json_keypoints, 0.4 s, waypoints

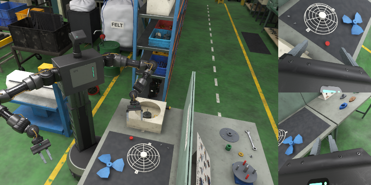R 536 -468 238, 82 7 -57, 9 -100 0, 26. L 498 240 167, 57 -33 -75, -46 -89 3, 106. Base. Camera 1466 -517 1363, -62 51 -60, 61 79 4
{"right": {"points": [437.8, -476.9, 306.6, 533.9, -445.6, 238.0, 537.9, -491.3, 238.1]}, "left": {"points": [430.0, 279.3, 257.1, 469.1, 184.2, 168.6, 527.8, 296.1, 164.6]}, "base": [0.0, 0.0, 0.000]}

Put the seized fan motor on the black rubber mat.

{"right": {"points": [437.7, -477.1, 306.5, 533.9, -445.9, 237.9, 537.8, -491.6, 237.9]}, "left": {"points": [371.3, 404.8, 256.6, 416.3, 320.0, 160.8, 459.2, 439.0, 159.1]}}
